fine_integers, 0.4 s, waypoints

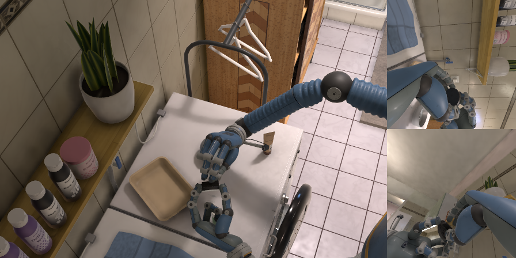R 769 133 292, 1 98 -20, 16 20 97, 26, tips 26 48 198, 42 100 199, 11 100 199, -18 65 105. L 753 173 276, 37 -83 42, -92 -26 30, 60, tips 27 -30 198, 42 -116 200, 11 -116 199, -19 -68 91. Camera 383 833 1728, 31 -49 -82, -89 -45 -7
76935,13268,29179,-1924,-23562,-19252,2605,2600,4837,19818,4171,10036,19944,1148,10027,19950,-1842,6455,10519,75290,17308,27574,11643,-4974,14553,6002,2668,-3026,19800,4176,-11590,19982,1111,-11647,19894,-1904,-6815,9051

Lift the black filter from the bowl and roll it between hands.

78325,8251,31310,-1930,-23667,-19163,4710,2673,3471,19769,4171,11324,19944,1150,11361,19947,-1835,6459,10609,75706,17161,27454,11804,-5130,14469,4565,2763,-4413,19603,4102,-11008,19874,1102,-10937,19744,-1857,-6743,9112
